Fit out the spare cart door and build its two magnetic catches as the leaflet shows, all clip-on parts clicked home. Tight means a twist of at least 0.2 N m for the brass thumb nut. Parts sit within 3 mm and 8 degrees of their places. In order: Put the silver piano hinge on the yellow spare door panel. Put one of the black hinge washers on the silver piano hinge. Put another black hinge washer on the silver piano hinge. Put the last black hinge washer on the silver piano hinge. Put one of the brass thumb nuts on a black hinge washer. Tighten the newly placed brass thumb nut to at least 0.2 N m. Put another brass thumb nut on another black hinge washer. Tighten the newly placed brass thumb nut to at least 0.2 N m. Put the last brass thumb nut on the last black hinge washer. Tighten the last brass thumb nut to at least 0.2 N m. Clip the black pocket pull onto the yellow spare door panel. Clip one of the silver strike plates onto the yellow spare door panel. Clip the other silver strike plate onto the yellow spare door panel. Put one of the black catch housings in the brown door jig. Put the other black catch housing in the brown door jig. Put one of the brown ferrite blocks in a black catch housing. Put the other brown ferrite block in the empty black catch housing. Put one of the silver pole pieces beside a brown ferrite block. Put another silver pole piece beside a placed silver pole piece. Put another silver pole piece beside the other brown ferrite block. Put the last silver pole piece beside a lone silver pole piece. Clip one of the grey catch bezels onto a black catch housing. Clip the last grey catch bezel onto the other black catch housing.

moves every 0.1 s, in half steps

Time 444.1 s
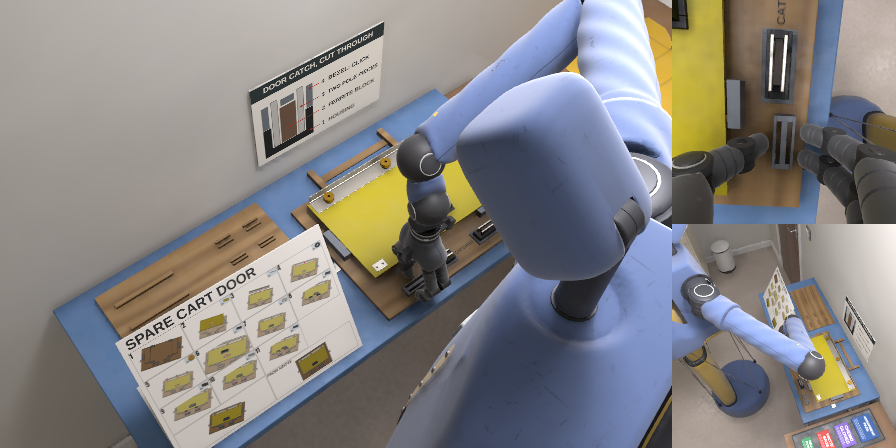C554 R542842461501600500560500420032t500472676i515526678m485526678e617706521

hold
hold
hold
R500502497
R500504497e497494500
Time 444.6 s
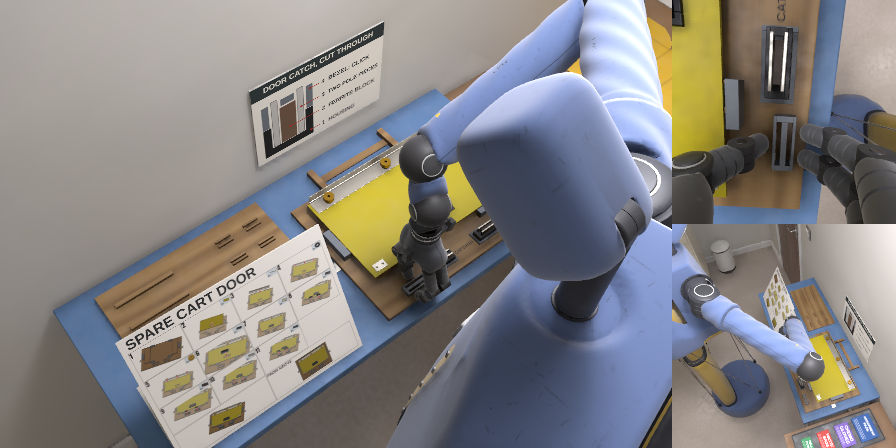C554 R541843461499600500560500420032t500472676i515526678m485526678e618706521

Re497494500
hold
hold
Rt500504500i500496500m500496500
hold
hold
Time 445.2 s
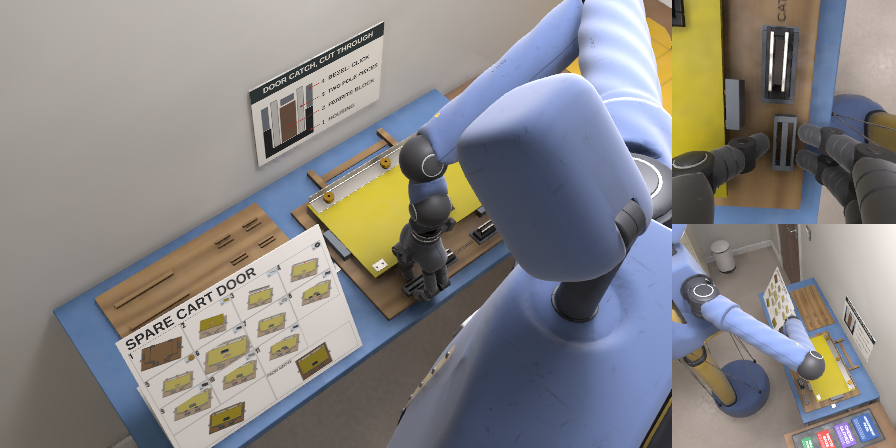C554 R541843461499600500560500420028t500473676i515523678m485524678e617705521

Rt500505500i500496500m500496500
Ri500496500m500496500
Rt500505500i500496500m500496500
Rt500505500i500496500m500496500
Rt500502500i500496500m500496500
Ri500499500m500499500
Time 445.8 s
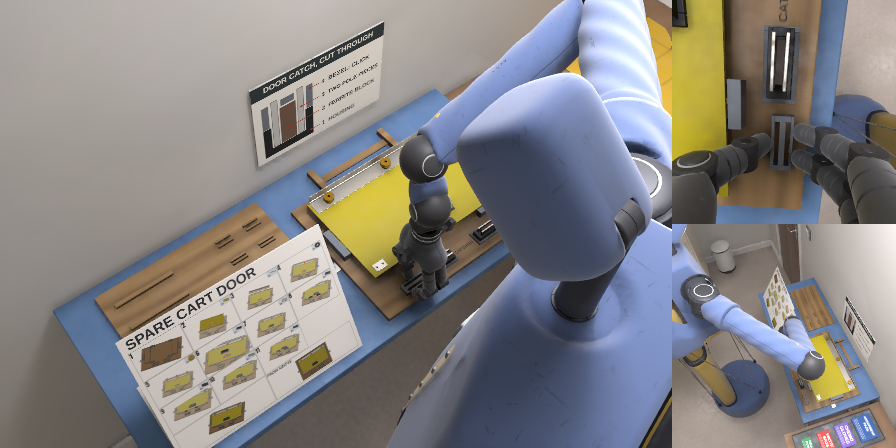C554 R541843462499600501560501420022t500475677i515519678m485519678e617705521

Rt500511496i500494498m500494498
Rt500520492i500488495m500488495
Rt500526489i500483493m500483493
R502500496t500524490
R500494497
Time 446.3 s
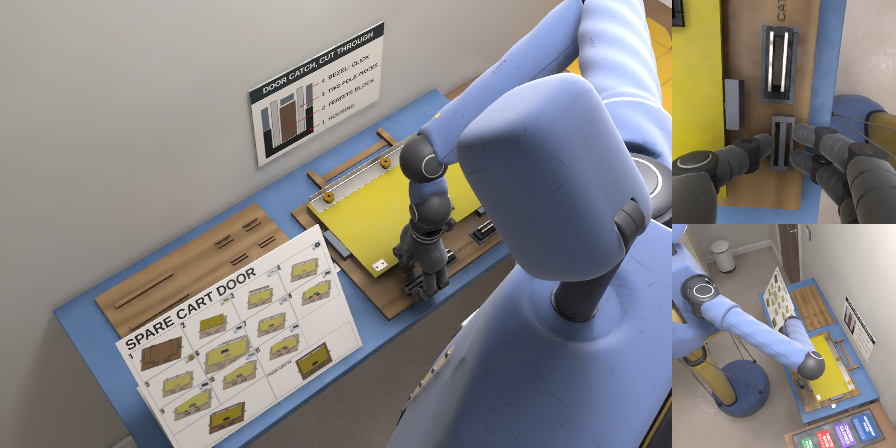C554 R542843461499600500560500420018t500478676i515518677m485518677e617705521

R500484497m500483493
R500474497i500483493
R500472497
R500474497
R499482496
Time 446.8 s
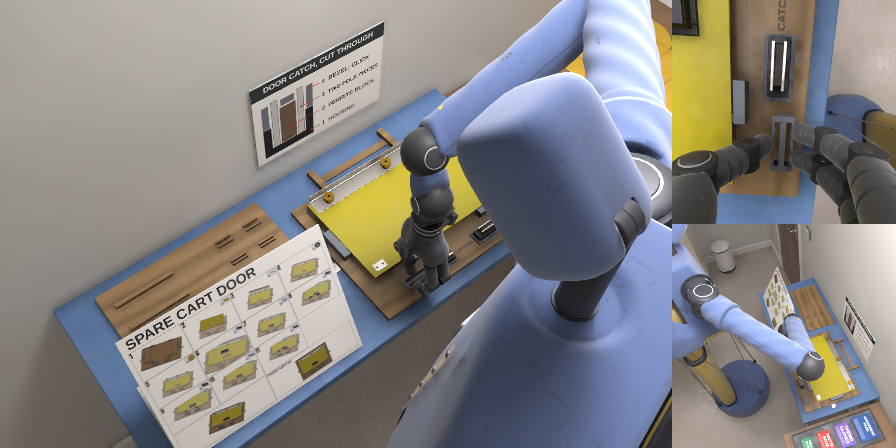C554 R542838461499600500560500420018t500478676i515518677m485518677e619703521

R499490496
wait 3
R500498497
hold
R502498496
hold
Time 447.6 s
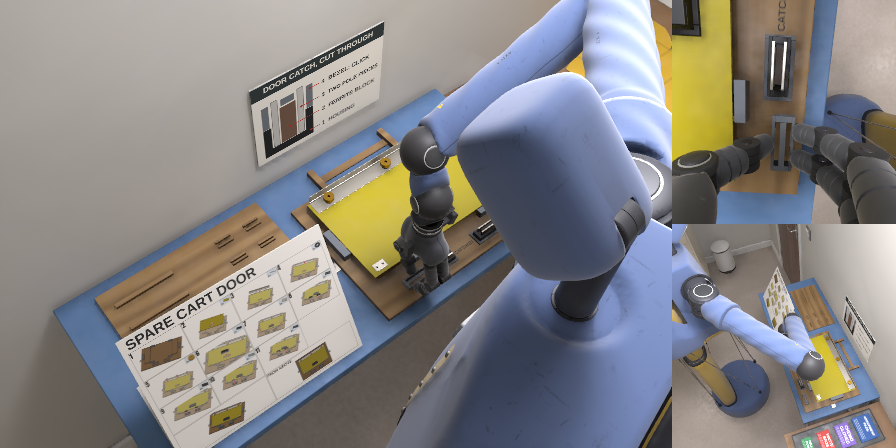C554 R542837461499600500560500420018t500478676i515518677m485518677e619703521

hold
hold
R501486499
R504474502
R518470514501500499500
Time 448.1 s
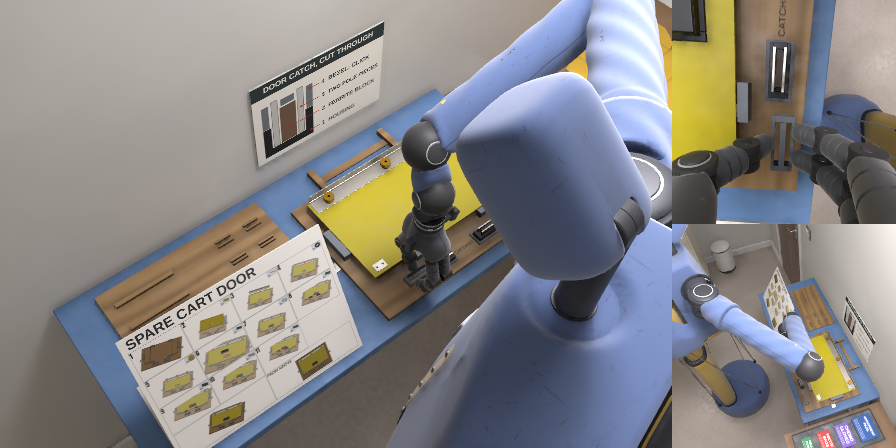C554 R542834462499600500560500420018t500478676i515518677m485518677e621701521

R531472529
R538482536
R538494536
R528506526501500499500
R515510514
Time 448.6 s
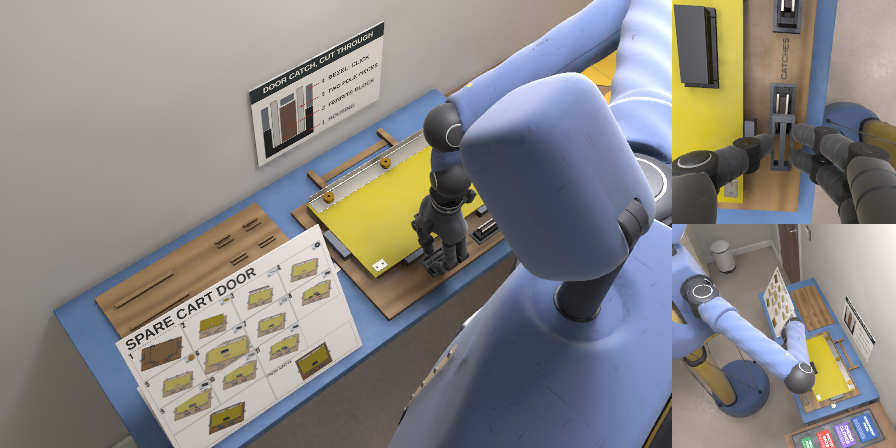C554 R552832471500600500561500420018t500478676i515518677m485518677e636697516

R503506503
hold
R500498497
hold
R504498499
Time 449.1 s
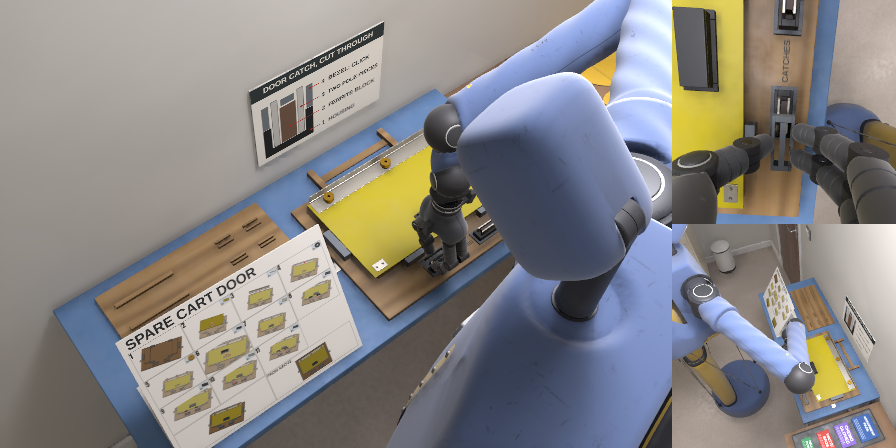C554 R552833471500600501561500420018t500478676i515518677m485518677e637698516

R511500506
R519504515
R522506515
R518508511501502501500
R512510505
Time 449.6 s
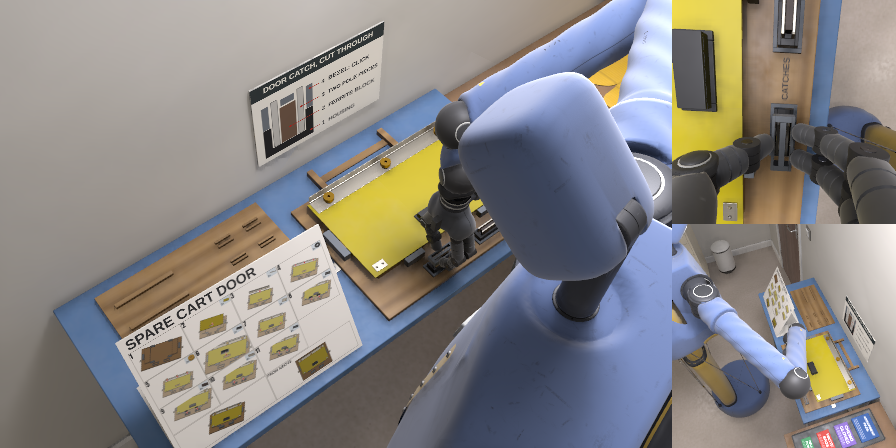C554 R557835476500600501560501420018t500478676i515518677m485518677e643697513

R504512499
R499514499
R499514499
hold
R502500496
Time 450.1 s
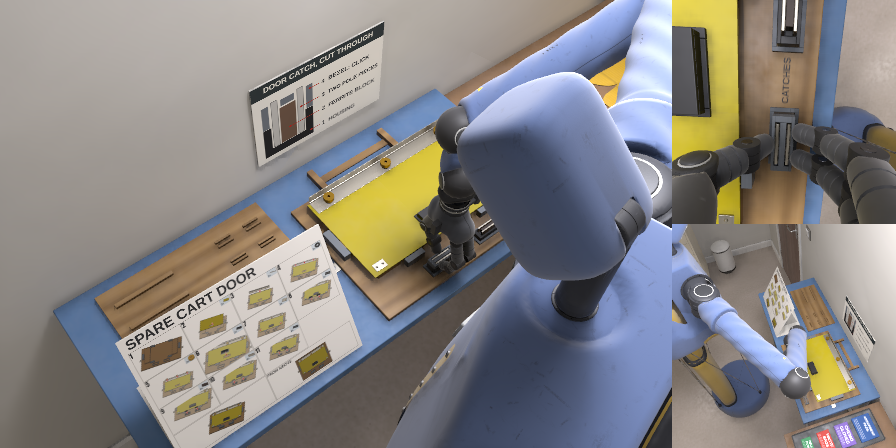C554 R557839476500600501560501420018t500478676i515518677m485518677e642698513

hold
hold
R500506497
R500516497
R500520497e493500504
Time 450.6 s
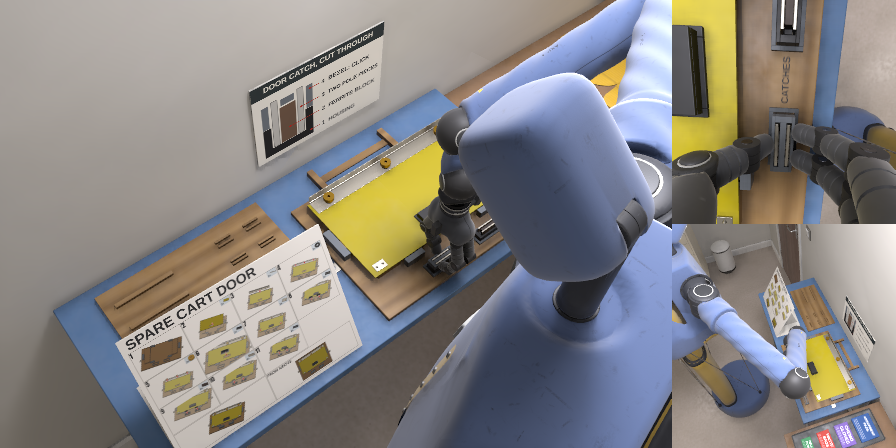C554 R557840476500600501560501420018t500477676i515517677m485518677e642698513

R500526497e488502505
R500524497e493510501
hold
hold
hold
R503514497t500517493i500488496m500488496
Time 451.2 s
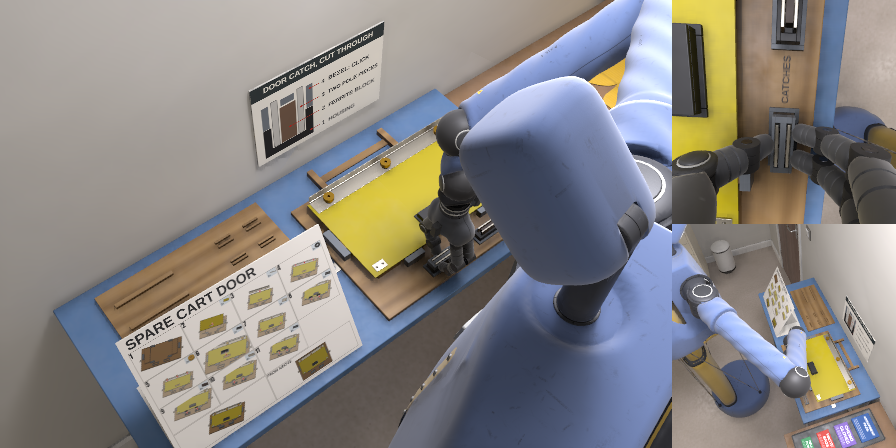C554 R556840476500600501560501420017t500478675i515518676m485518676e641698514

R503506497t500506498i500496499m500496499
R500498497t500499500i500501500m500501500
R500492497t500498500i500502500m500502500
R502490496t500497500i500502500m500502500
R502486496
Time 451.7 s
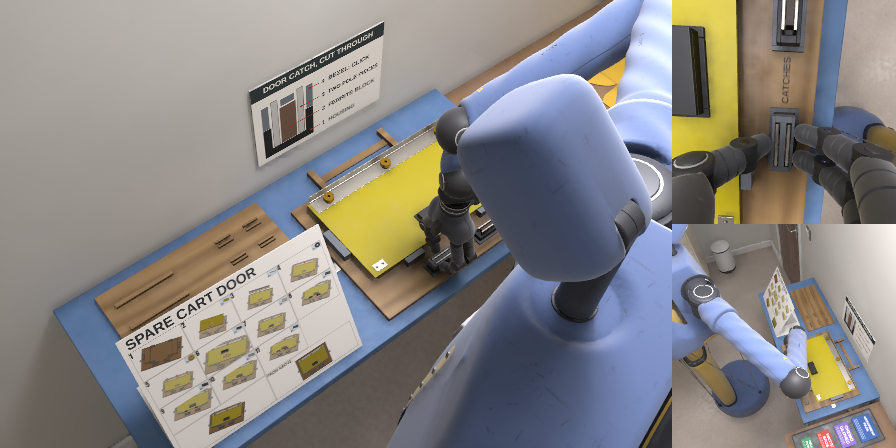C554 R557839476500600501560501420023t500475676i515520677m485520676e642698514

R500474497
R507466502497500500500i500503500m500503500
R533476519t500500501i500504501m500504501
R560490540t500499501i500505501m500504501
R581496554m500503501
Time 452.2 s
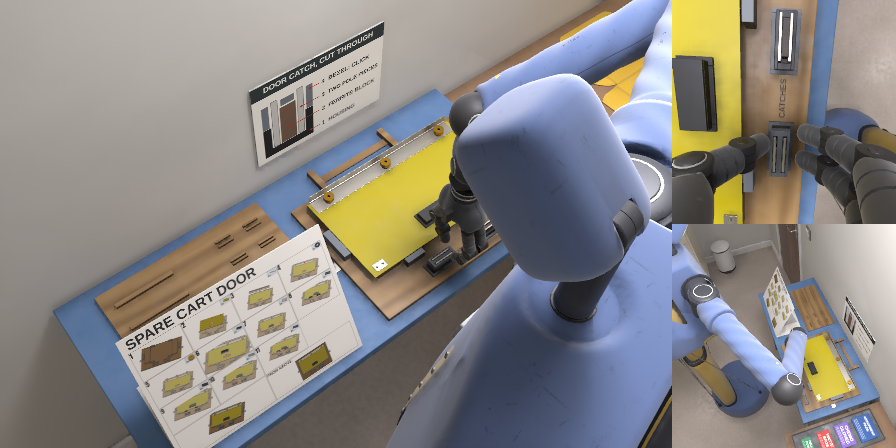C554 R564834481500600500560500420028t500473676i515524677m485524677e655694508

R590498561m500502501
R594500563t500499500m500502501
R593502562
R592500563e577480433
R592500563i500501501e569486436
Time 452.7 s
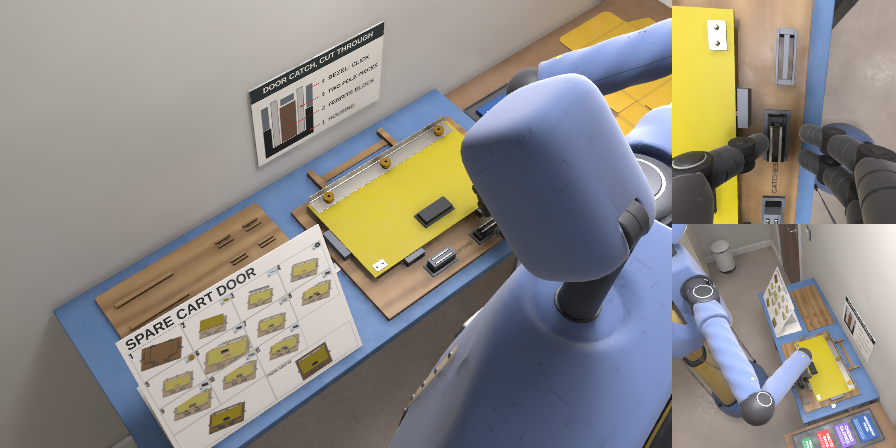C554 R589834499500600500560500420031t500472676i515526677m485526678e680687490

R585500555e554486446
R573502545e540488461
R549506531e522494477
R526510517e507498493
R508508506e501502501
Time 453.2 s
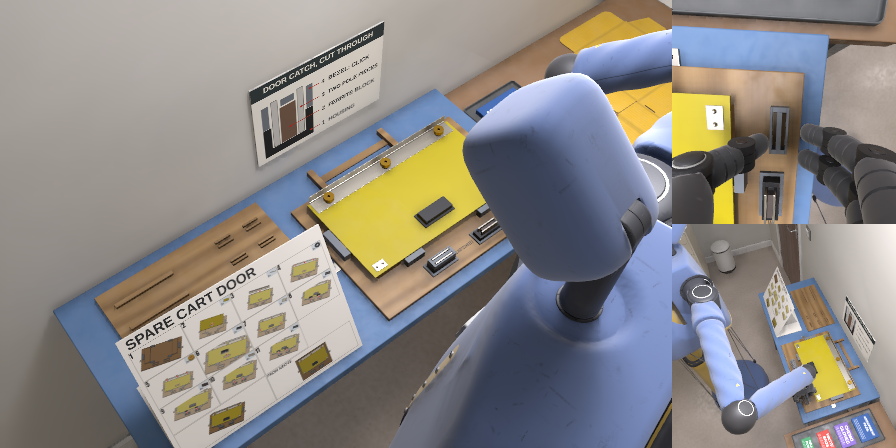C554 R606836511499600500560500420032t500472676i515527678m485526678e689685481

R501502499
hold
hold
R499508501
R497518506500498500500
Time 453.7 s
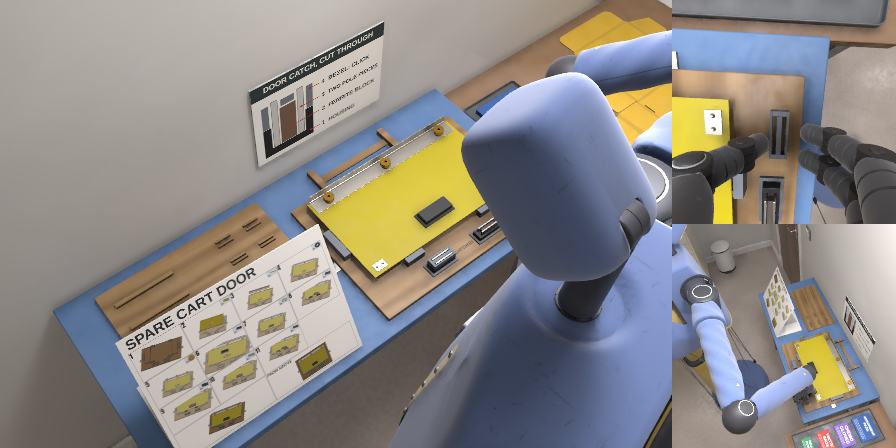C554 R607838511500600500560500420032t500472676i515527678m485526678e688685481

R496520504
R497518500
R500514497
R500510497
hold
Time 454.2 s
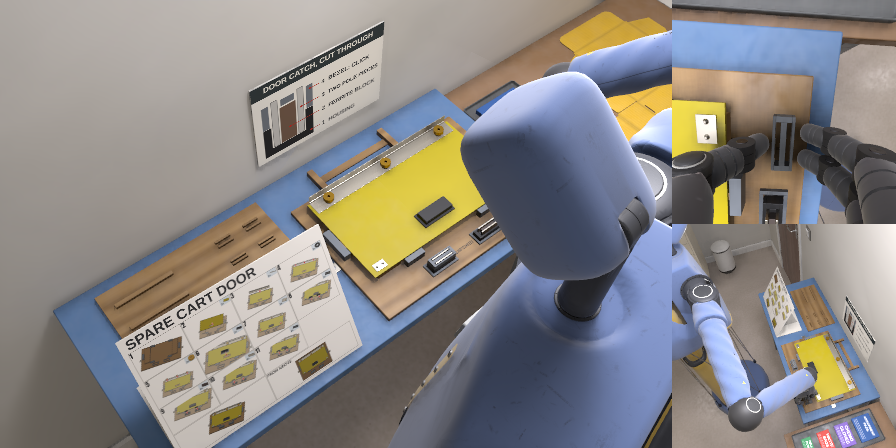C554 R606843512500600500561500421032t500472676i515527678m485526678e685686485

hold
Rt500504500i500495500m500495500
hold
Rt500504500i500495500m500495500
Rt500504500i500495500m500495500
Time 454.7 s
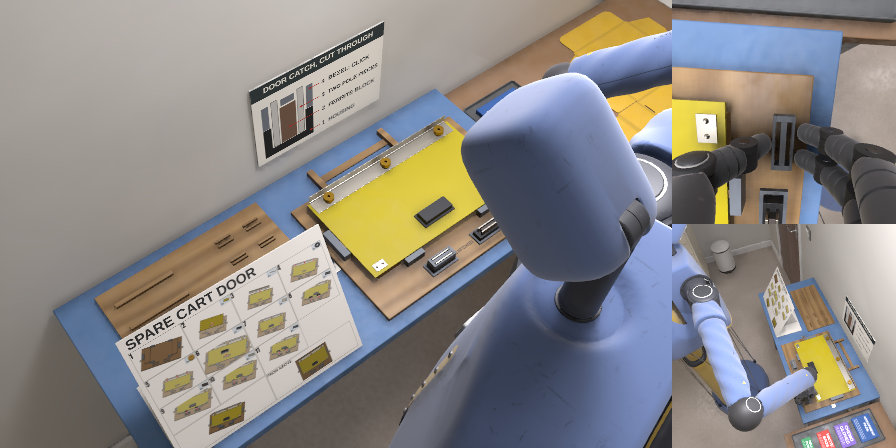C554 R606843512500600500561500421025t500475676i515523678m485522678e685686485

Rt500504500i500495500m500495500
Rt500504500i500495500m500495500
Rt500501500i500499500m500499500
Rt500509496i500493497m500493497
Rt500518493i500487495m500487495
Rt500524489i500482492m500482492
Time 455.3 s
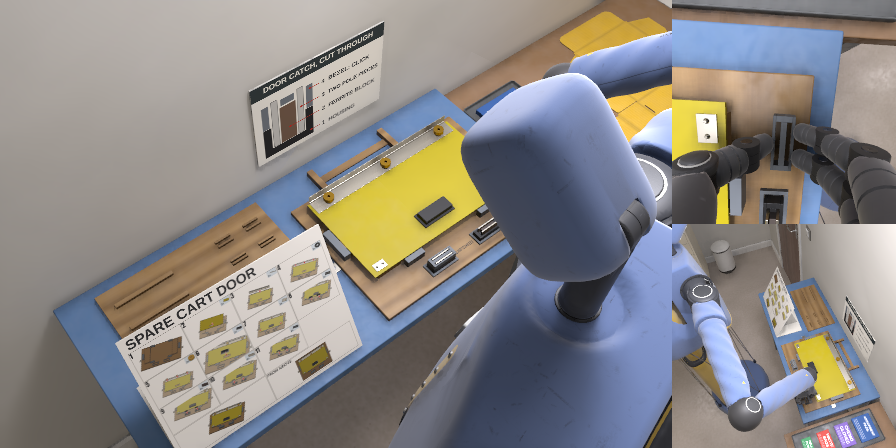C554 R606843512500600500561500421019t500477676i515519678m485519678e685686485

R502494496t500523490i500483493
R502484496
R500472497
R500466497
R500472497
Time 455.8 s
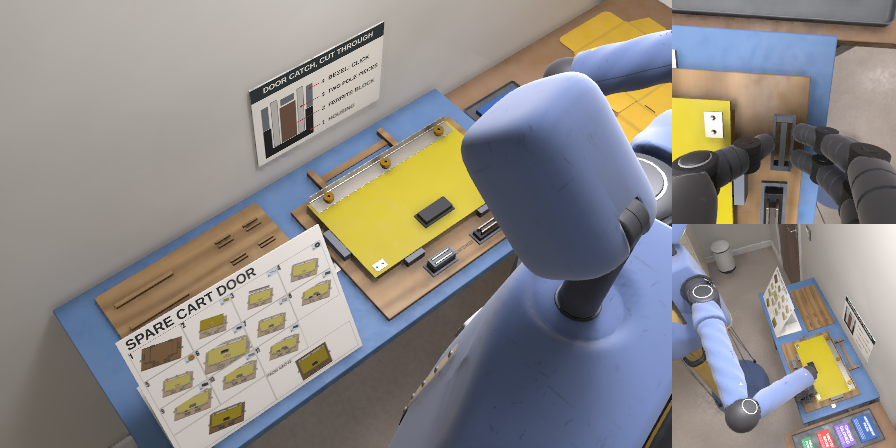C554 R606838512500600500561500421018t500478676i515519677m485518677e688685482

R500484497
hold
R499498499
hold
R499490496
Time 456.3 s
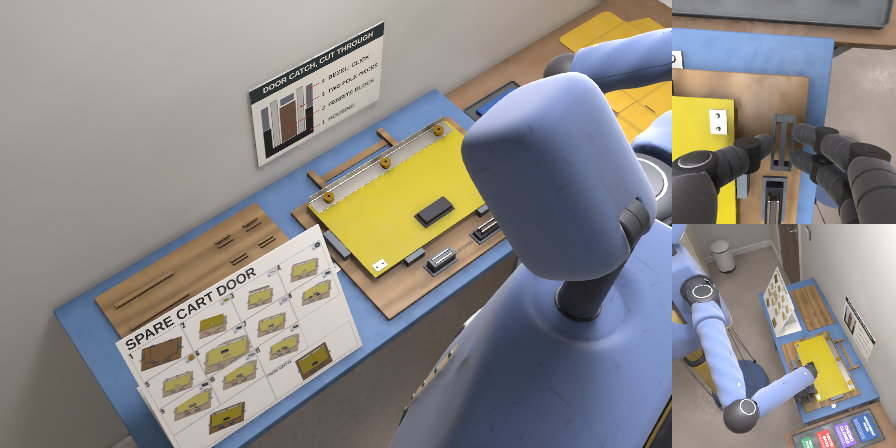C554 R606837512500600500561500421018t500478676i515519677m485518677e688685482

R497474494
R481468485e506504495
R455472468e491508514
R434482454e469510531
R418492445e452512548
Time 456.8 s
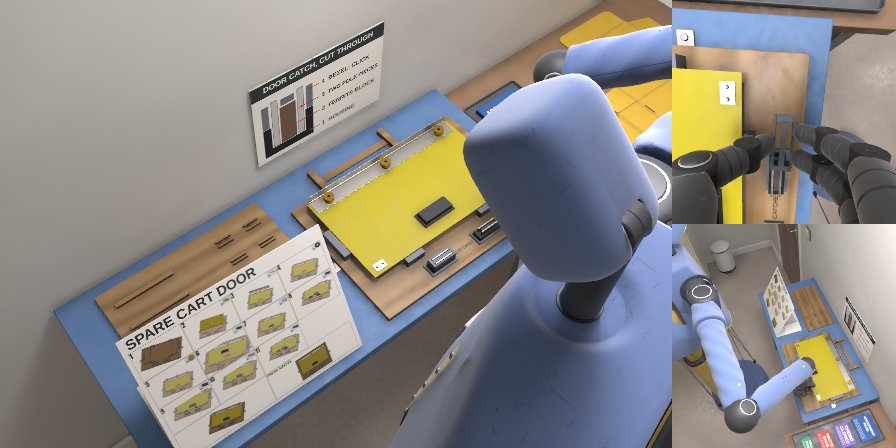C554 R597831506500600500561500420018t500478676i515519677m485518677e686686484

R415496444e442512555
R423498448e442514549
R444502459500500500500
R469508474
R487510485
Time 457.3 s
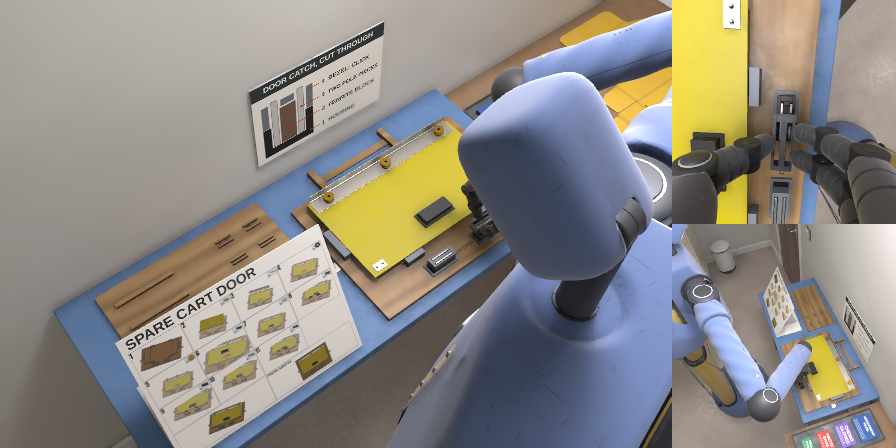C554 R580832495500600500561500420018t500478676i515519677m485518677e672689496

hold
hold
hold
hold
hold
R512500505500498500500
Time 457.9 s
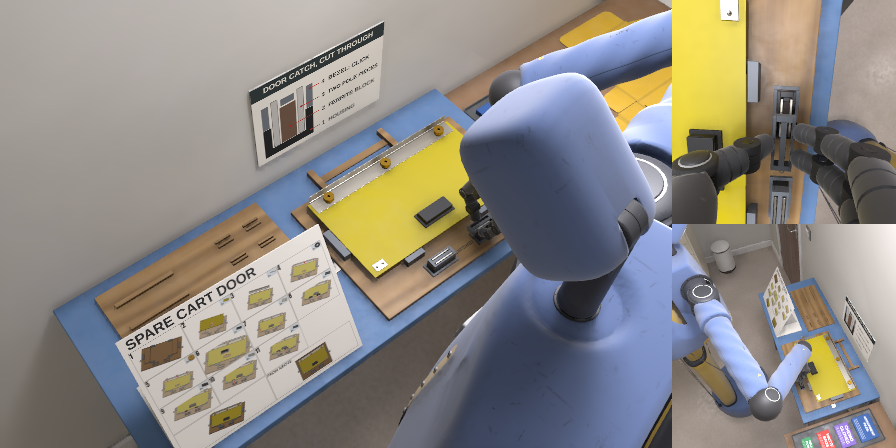C554 R579833494500600500561500420018t500478676i515519677m485518677e671690497

R522504512
R525506513
R519506510
R510510505
R501512499
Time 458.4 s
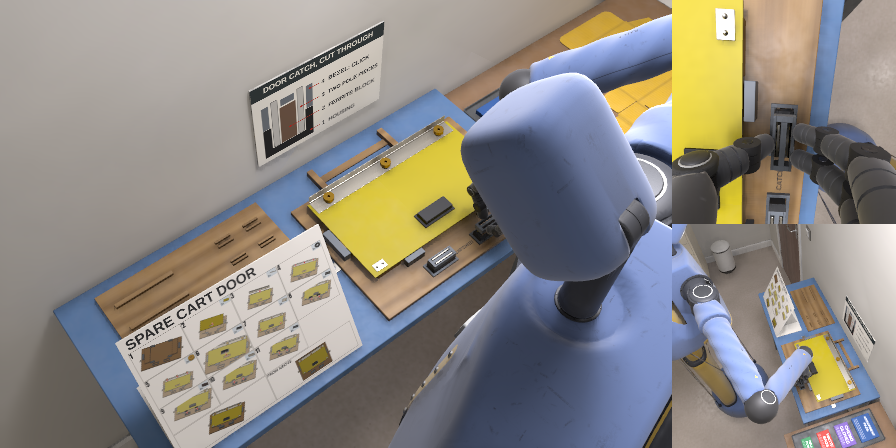C554 R584836497500600500561500421018t500478676i515519677m485518677e674689495

R500514497
R500514497
hold
hold
hold
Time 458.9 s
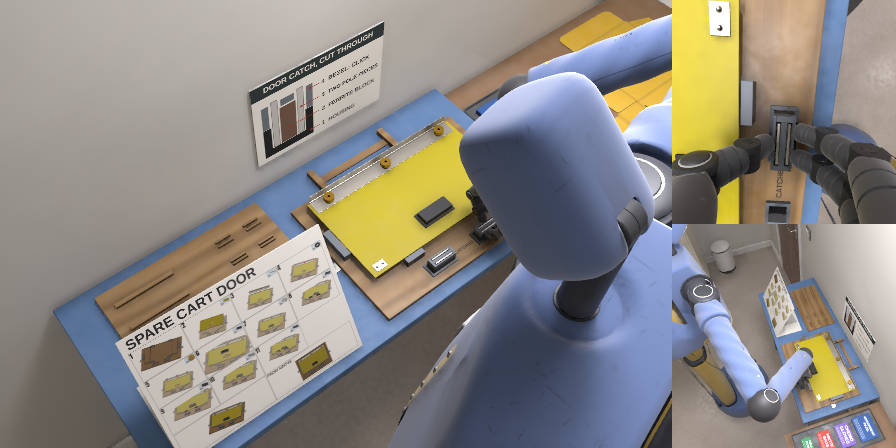C554 R584839497500600500561500421018t500478676i515519677m485518677e673689496

hold
R500506497
R500516497
R500520497
R502526496
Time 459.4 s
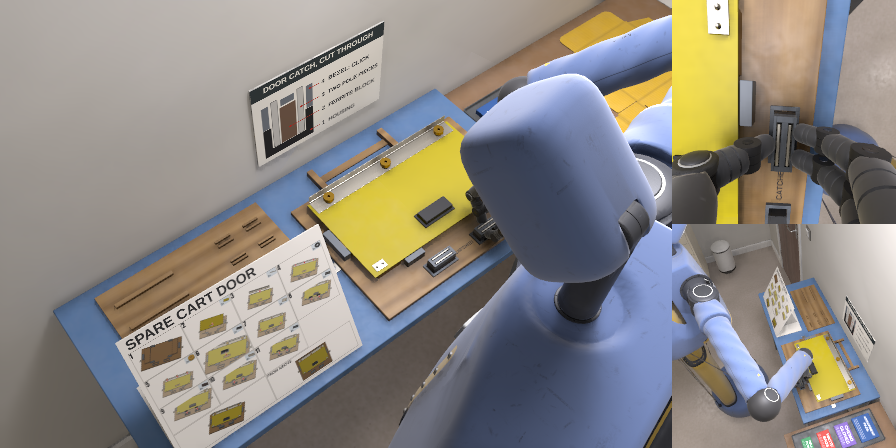C554 R584840497500600500561500421018t500479675i515519677m485519677e672689496

R502524496
hold
R502522496500500500500
hold
Rt500516494i500487496m500487496
R502514496t500506498i500495499m500495499
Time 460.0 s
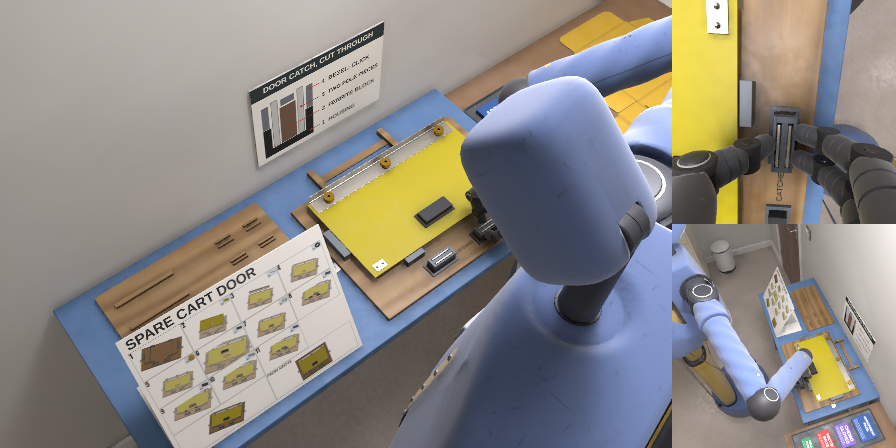C554 R584840497500600501561501421018t500479675i515519676m485519676e672690496

R502504496t500499500i500501500m500501500
R500498497t500498500i500502500m500502500
R500492497t500497500i500503500m500503500
R500486494t500496500i500504500m500504500
R500482494t500486501i500514501m500514501
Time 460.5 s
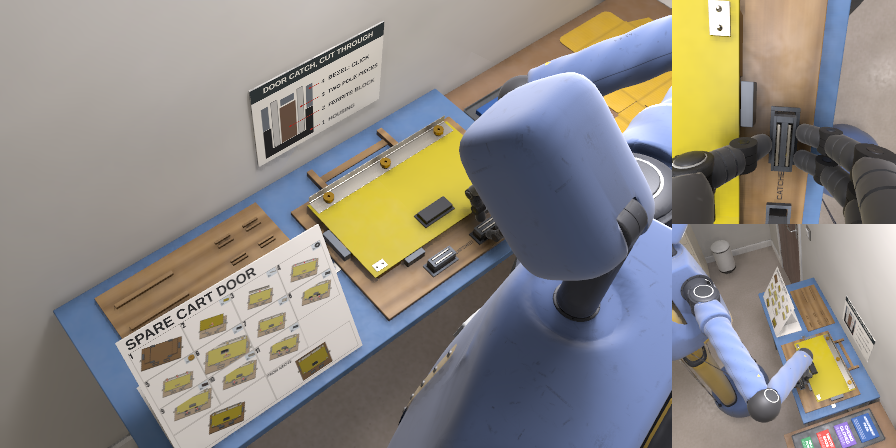C554 R584839498500600500561500421024t500475675i515522677m485522676e673689496

R499468496t500484501i500517501m500517501
R495452494t500487501m500515501
R484430491i500508501
R470412487t500497501e509498489
R464406484e505502493
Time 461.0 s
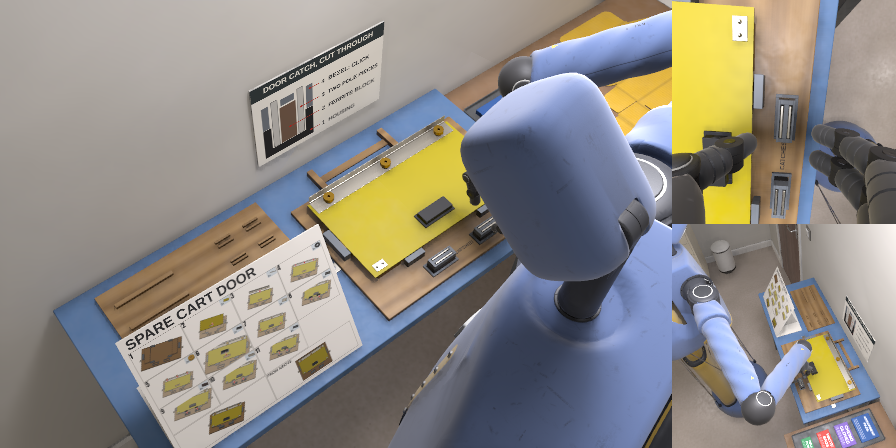C554 R580824496499600501561501421058t500459676i515540678m485540678e677688492

R467412484i500501500e497500500
R475434487e494498503
R485458492e494500503
R492478494e497500500
R497492497e499500499
